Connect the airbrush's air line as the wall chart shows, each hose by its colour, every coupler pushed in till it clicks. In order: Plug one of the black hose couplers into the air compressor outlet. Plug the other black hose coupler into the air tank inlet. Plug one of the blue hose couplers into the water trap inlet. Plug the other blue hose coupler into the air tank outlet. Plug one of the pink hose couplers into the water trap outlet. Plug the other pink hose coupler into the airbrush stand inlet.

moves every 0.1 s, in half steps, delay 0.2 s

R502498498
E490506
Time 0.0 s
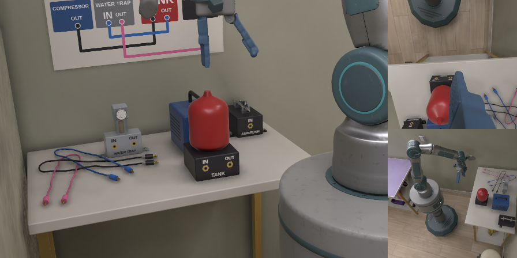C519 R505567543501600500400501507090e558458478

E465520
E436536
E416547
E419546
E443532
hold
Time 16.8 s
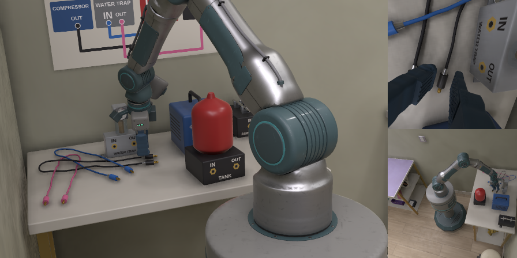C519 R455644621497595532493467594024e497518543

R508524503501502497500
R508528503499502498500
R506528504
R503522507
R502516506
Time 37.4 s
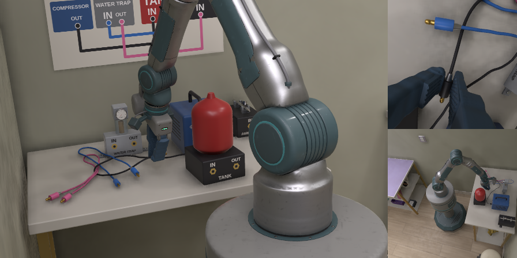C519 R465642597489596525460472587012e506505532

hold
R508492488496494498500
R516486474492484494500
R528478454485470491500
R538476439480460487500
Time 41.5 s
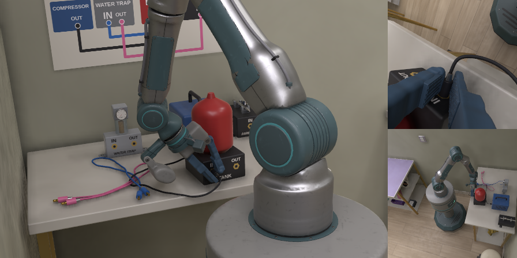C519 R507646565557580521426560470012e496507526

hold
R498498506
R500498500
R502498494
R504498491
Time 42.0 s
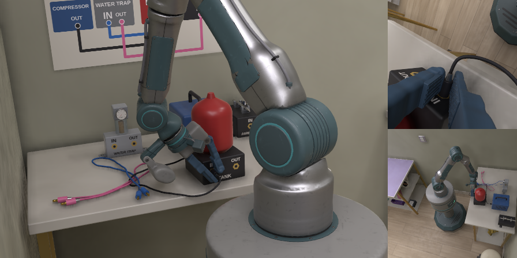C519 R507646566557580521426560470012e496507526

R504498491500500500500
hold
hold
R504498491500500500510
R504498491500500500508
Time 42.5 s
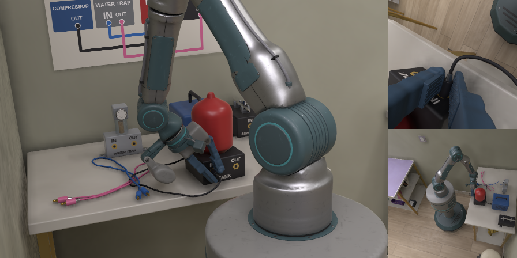C519 R507646566556580522426560470012e496506525

hold
hold
R501496496
R498490493
R491480486500498500500
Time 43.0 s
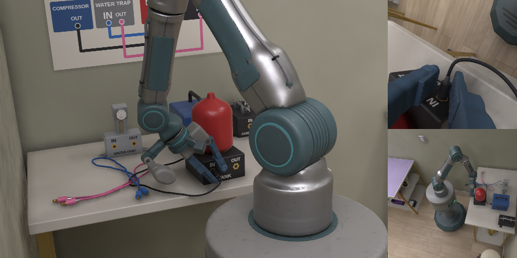C519 R507646564556580522426560470020e496506525

R483470478499494502500
R480464475496484505500
R478466476494470508500
R475474482492456512500
R472480492491448513500
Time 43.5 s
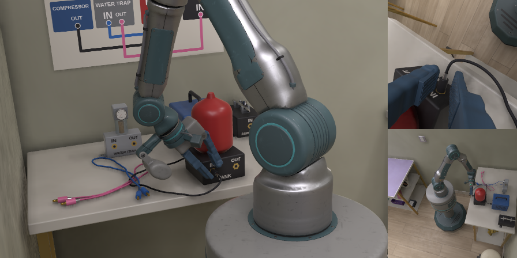C519 R503640560553581525427558464020e499502519

R471484500490446512500
R469486506489446511500
R468490508487446510500
R467492510488444508500
R468492510487444506500
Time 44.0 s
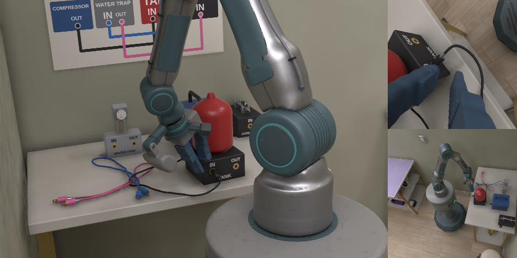C519 R495636560527589536449545427020e510494508

R466492510487444505500
R467492510486444504500
R468492511486444502500
R470492511486446501500
R469492510486446500500
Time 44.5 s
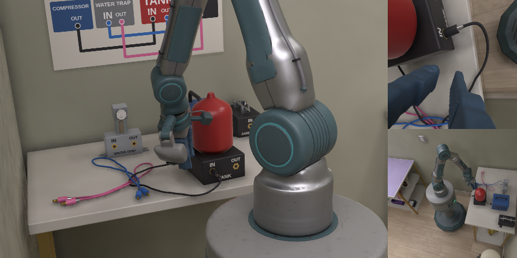C519 R487635563508594534486535407020e515492507

R468494509486444498500
R469494508486442497500
R472494510487442496500
R473494509487444494500
R473494509487444495500
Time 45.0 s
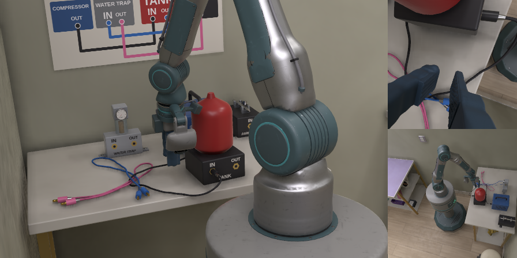C519 R479634565496597522531522408020e517492510

R476494508486444493500
R478494510487442490503
R476492512490442490500
R476492511491444489500
R478492511491444489500
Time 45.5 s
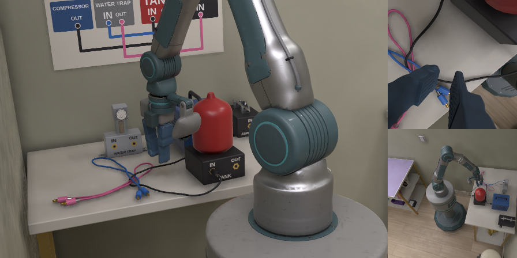C519 R472633568495600508573509432020e514495515

R479494512494444487500
R480494513495444487500
R480494513496446486500
R479492513498446486500
R478492513499446486500
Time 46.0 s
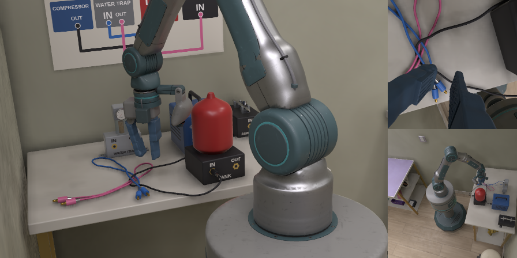C519 R466632572506600500598495479023e507499521

R480492515500444484500
R478494517502444484500
R479494516503444486500
R479494516504446487500
R479492517506446487500
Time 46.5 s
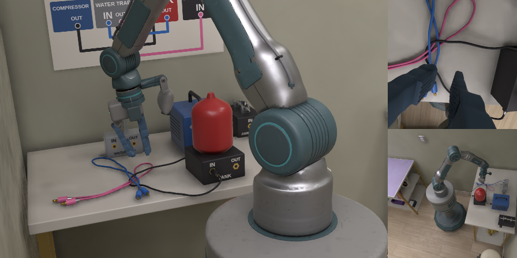C519 R460631576517598505596482522023e501503523

R478492517508446486500
R478492516508448488500
R483492513508458491500
R488494509506470495500
R495496506504482496500
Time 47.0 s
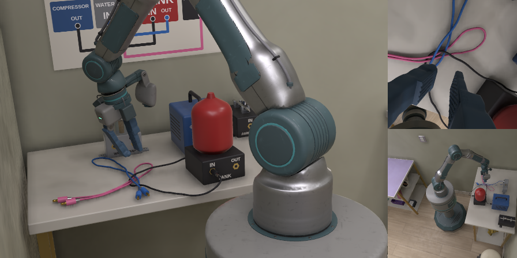C519 R454629581523595520571470564023e495505521

R499496501
hold
hold
hold
R503500486501510501500
R505506470501520501500
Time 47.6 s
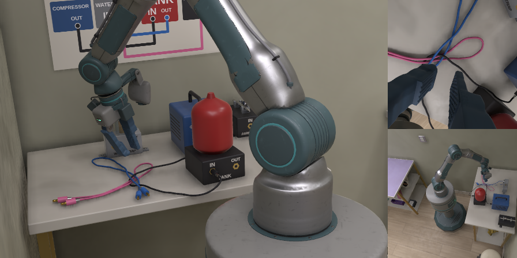C519 R453629582523595523565467569023e494505521

R509514446500536500500
R513520427499548501497
R513526413499556502500
R513530411499560502500
R512538412500560500500
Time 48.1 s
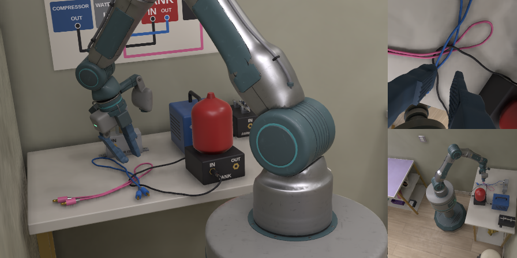C519 R455632571527595517581468548021e492505518

R513542417498556499500
R510538434498542499500
R508528457498528500500
R502514478500514500500
R503504490
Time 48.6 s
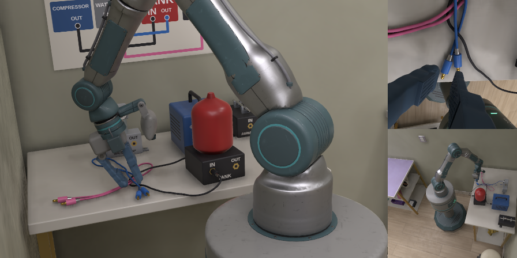C519 R457641553532595505594467510020e488507516

hold
hold
hold
R504508500498500502500
R508520502
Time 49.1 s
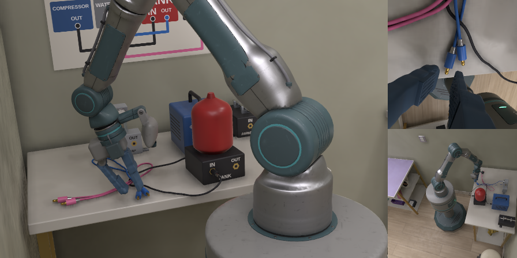C519 R458643550533594503594467504020e487508516

R512530503498500500500
R510530500
R510524498
R508516498500502500500
R500506500500508502500
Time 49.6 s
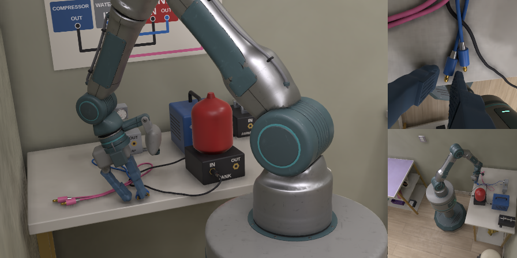C519 R460650551533595501594467505020e484511519

R492500502500514502500
R484500504500524500500
R480498504500532500500
R478498505500536500500
R479498508500538500500
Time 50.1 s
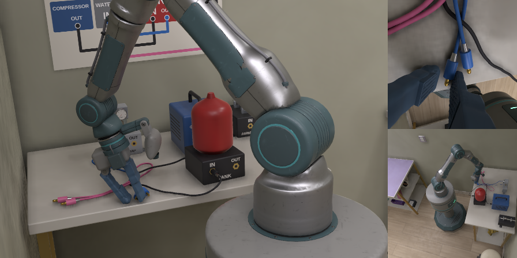C519 R458651551532595497594468493019e483512521

R479500508500538500500
R482500509500538500500
R482498510500538500500
R483498513500538500500
R484498514500536500500
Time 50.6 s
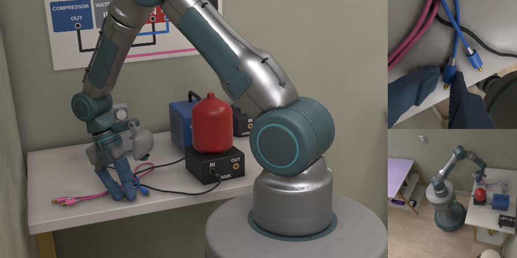C519 R452651553529595487587468463020e482516525

R486500512500536500500
R490498511500530500500
R495496506500522500500
R495484507
R494470505501504502500
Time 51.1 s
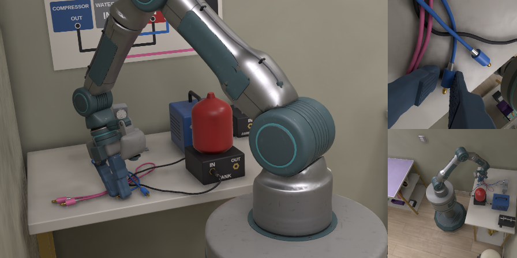C519 R448651556525595478572467439020e482519530

R492462507
R494464505
R496476504
hold
hold
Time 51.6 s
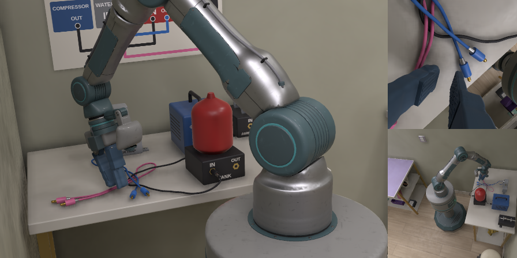C519 R446644558523595479571468437020e484517529

hold
R504490499500492500500
R507478499500484500500
R514466501501470502500
R520462502501458502500
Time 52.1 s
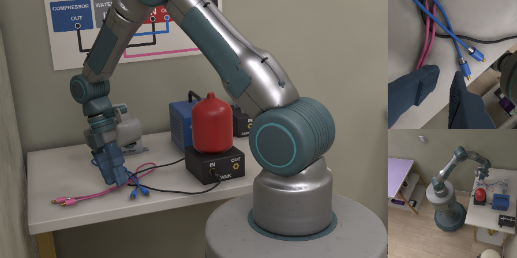C519 R446643558524595479573468440020e484516528

R522466504501448502500
R521476504500444500503
R521486503502444499503
R521494505502444499500
R522498505502444500500
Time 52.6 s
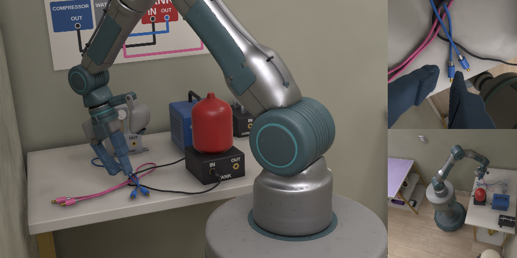C519 R451636560530595492592469478023e488510522

R521502505500444500500
R520506505500444500500
R520512505502444498500
R519520505502446498500
R517526505502450499500
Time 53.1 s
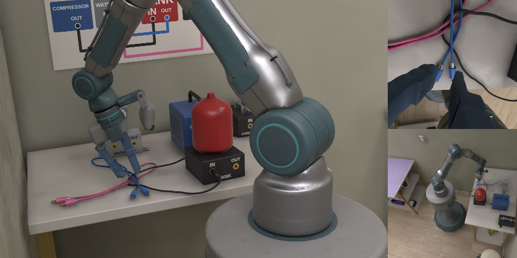C519 R456638561530595507592469524023e490507519

R514524503503464499500
R509516500502476501500
R505508498500488500500
hold
hold
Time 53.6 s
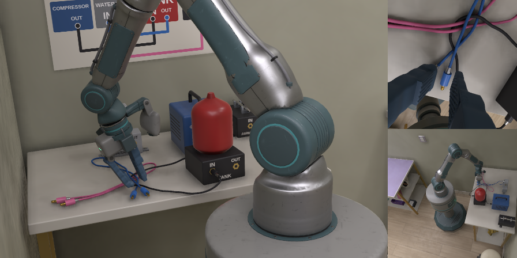C519 R459643562528595516581468550023e489507518

hold
R508498491
R513502482502502501497
R523506470
R529510464502504501500
R531512463
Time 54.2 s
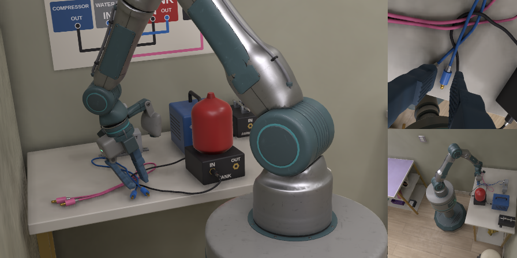C519 R461644560528595516581468549021e490506517

R528514468
R523520481
R515522495
R509520501
R506512501
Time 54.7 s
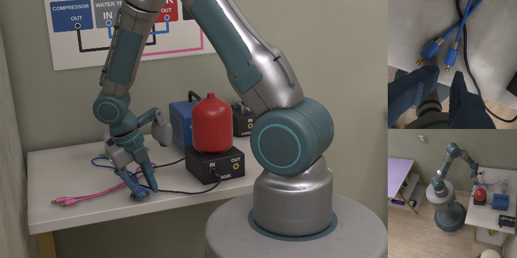C519 R467648554528595516582468548020e490506516

R502506504
R498500508
R492498514
R491498520
R491498520503502499500
